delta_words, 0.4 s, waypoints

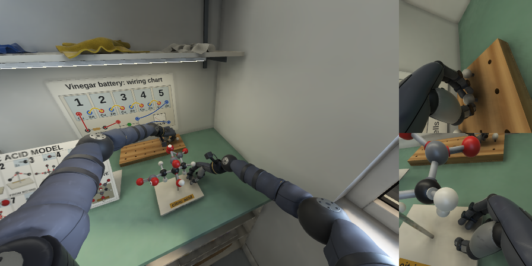R -43 555 429, -64 68 -36, -36 15 92, 21, tips 15 28 124, 24 65 125, 6 65 125, -10 41 66, -22 39 60. L -204 539 739, -20 89 41, -78 11 -62, 14, tips 15 -31 124, 24 -60 125, 6 -61 125, -10 -42 57, -22 -41 52. Base. Head 22 33. Camera 591, 0 54 84, 100 0 0

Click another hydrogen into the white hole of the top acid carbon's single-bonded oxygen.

R down 20 near 4 tipnear 1 ccw 1 tipright 1 open 10t500499500i500500500m497517507r500500499l501500499 L up 26 away 2 tipaway 1 tipleft 1 close 14t500492498i499503499m500505498r500499499l500500499 B500500500 E499500
